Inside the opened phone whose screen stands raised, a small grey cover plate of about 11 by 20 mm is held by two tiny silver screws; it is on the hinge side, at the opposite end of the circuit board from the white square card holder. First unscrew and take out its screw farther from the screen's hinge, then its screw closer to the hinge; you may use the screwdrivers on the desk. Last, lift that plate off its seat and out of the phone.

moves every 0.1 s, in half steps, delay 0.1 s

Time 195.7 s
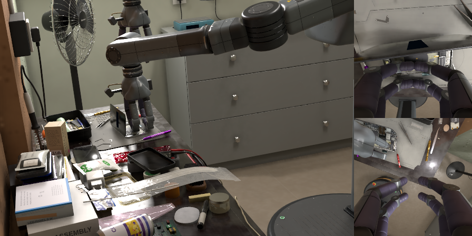C519 R454598705500600500437500577024t522478676i522522676m478522676r478478676e523551786 L455644654504600502472499596000t522509655i522494655m478493656r478508656e547563606

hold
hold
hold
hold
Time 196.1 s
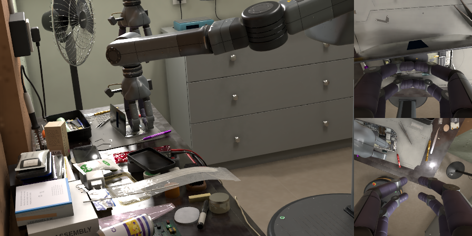C519 R454598705500600500437500577024t522478676i522522676m478522676r478478676e523551786 L455644654504600502472499596000t522509655i522494655m478493656r478508656e547563606

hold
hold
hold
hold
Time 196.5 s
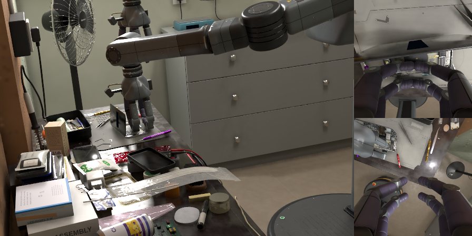C519 R454598705500600500437500577024t522478676i522522676m478522676r478478676e523551786 L455644654504600502472499596000t522509655i522494655m478493656r478508656e547563606

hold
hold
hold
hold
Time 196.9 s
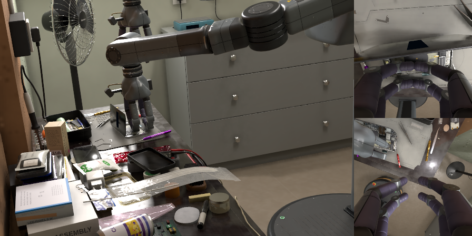C519 R454598705500600500437500577024t522478676i522522676m478522676r478478676e523551786 L455644654504600502472499596000t522509655i522494655m478493656r478508656e547563606

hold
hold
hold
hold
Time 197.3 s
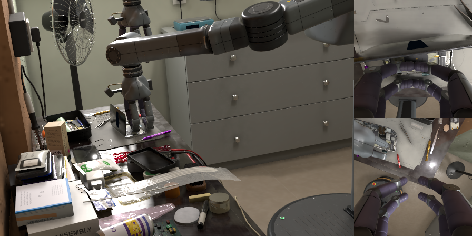C519 R454598705500600500437500577024t522478676i522522676m478522676r478478676e523551786 L455644654504600502472499596000t522509655i522494655m478493656r478508656e547563606

L500496500t500498499i500502499m500505497r500495497
L500490500t500502499i500497500m500499498r500501498
L500490500t500508501i500490501m500491499r500509499
L500492500t500510502i500487501m500488500r500511500
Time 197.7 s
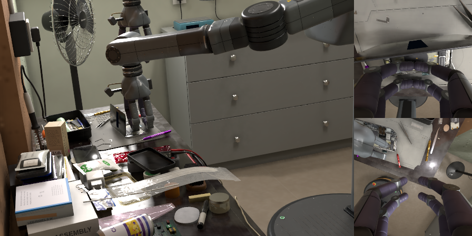C519 R454598705500600500437500577024t522478676i522522676m478522676r478478676e523551786 L455643654504600502472499596000t522510655i522492655m478492656r478509655e547562606

Lt500508501r500510501
hold
Li500498500
hold
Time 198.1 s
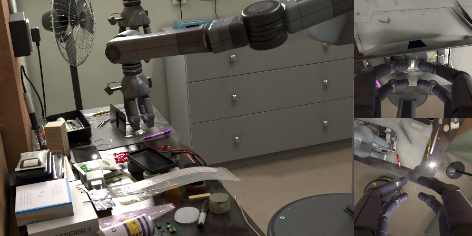C519 R454598705500600500437500577024t522478676i522522676m478522676r478478676e523551786 L455642654504600502472499596020t522520656i522481656m478481656r478519656e547562606

hold
hold
hold
hold
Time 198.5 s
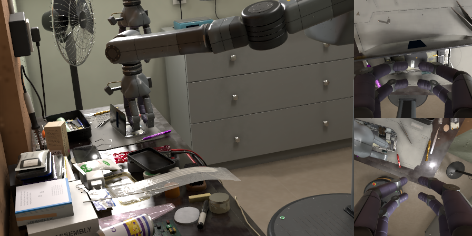C519 R454598705500600500437500577024t522478676i522522676m478522676r478478676e523551786 L455642654504600502472499596020t522520656i522480656m478481656r478520656e547562606

hold
hold
hold
hold
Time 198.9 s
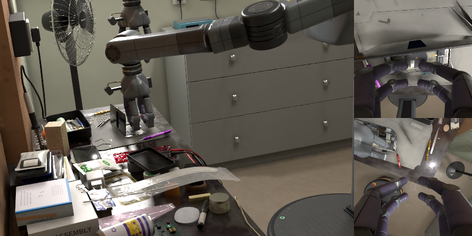C519 R454598705500600500437500577024t522478676i522522676m478522676r478478676e523551786 L455642654504600502472499596020t522520656i522480656m478481656r478520656e547562606

hold
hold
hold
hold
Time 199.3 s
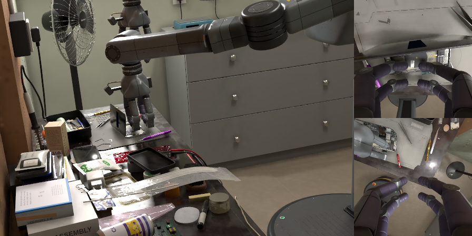C519 R454598705500600500437500577024t522478676i522522676m478522676r478478676e523551786 L455642654504600502472499596020t522520656i522480656m478481656r478520656e547562606

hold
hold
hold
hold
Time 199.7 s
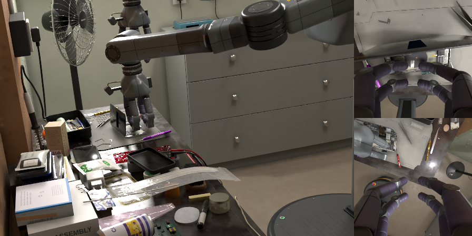C519 R454598705500600500437500577024t522478676i522522676m478522676r478478676e523551786 L455642654504600502472499596020t522520656i522480656m478481656r478520656e547562606

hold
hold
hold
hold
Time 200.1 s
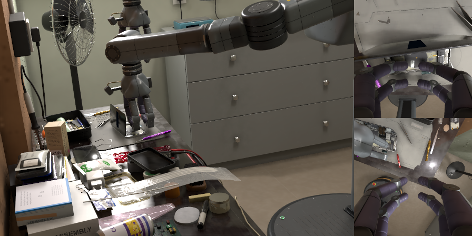C519 R454598705500600500437500577024t522478676i522522676m478522676r478478676e523551786 L455642654504600502472499596020t522520656i522480656m478481656r478520656e547562606

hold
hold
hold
L502504499
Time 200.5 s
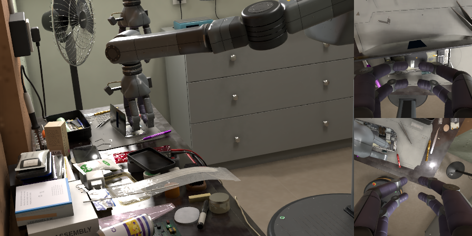C519 R454598705500600500437500577024t522478676i522522676m478522676r478478676e523551786 L455642654504600502472499596020t522520656i522480656m478481656r478520656e547562606

L503508497502500501500
L503508497
L502506499
L499506502
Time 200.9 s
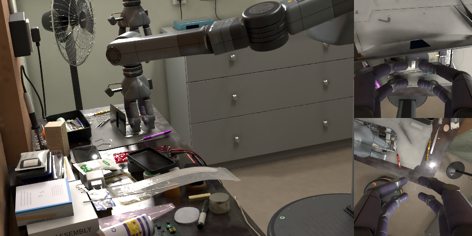C519 R454598705500600500437500577024t522478676i522522676m478522676r478478676e523551786 L456644653504600503472498596020t522520656i522480656m478481656r478520656e547563605

L499506502
hold
hold
Li500500501
